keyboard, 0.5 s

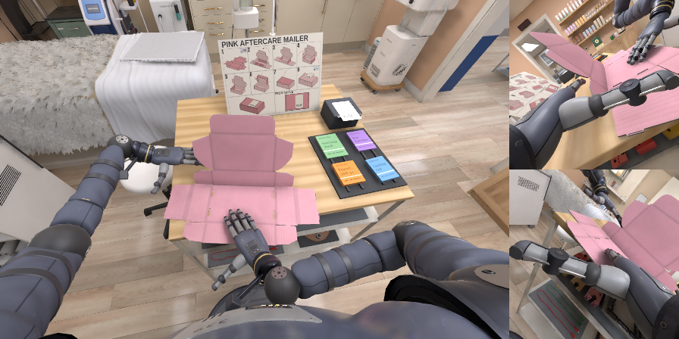R -39 642 171, -16 97 19, -48 -25 84, 96, tips 122 1 32, 22 145 95, -1 158 97, -23 148 93, -39 123 85. L -228 596 409, 40 92 -4, -91 39 -13, 96, tips 122 -1 31, 27 -143 97, 5 -153 102, -18 -145 98, -39 -125 82. Base. Head -8 54. Camera 1482, 0 81 59, 100 0 0

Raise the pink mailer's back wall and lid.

R> d1 f1 index 13 -1 0 middle 15 -1 -1 ring 15 1 0 little -2 0 -1 L> d31 r5 s24 e1
